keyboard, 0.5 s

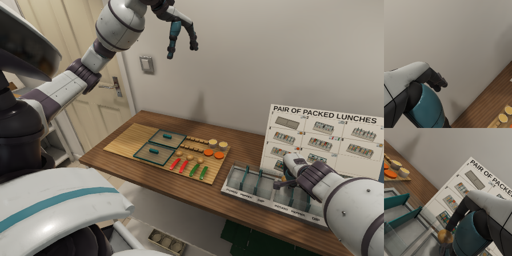R 324 627 550, 11 96 27, 13 -28 95, 15, tips 21 34 153, 23 82 154, 9 56 78. L -50 228 889, 0 100 0, -66 0 -75, 119, tips 22 14 152, 30 -130 154, 6 -130 154. Base. Camera 716, -3 57 82, 100 6 0

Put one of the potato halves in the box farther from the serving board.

R> f31 l1 x15
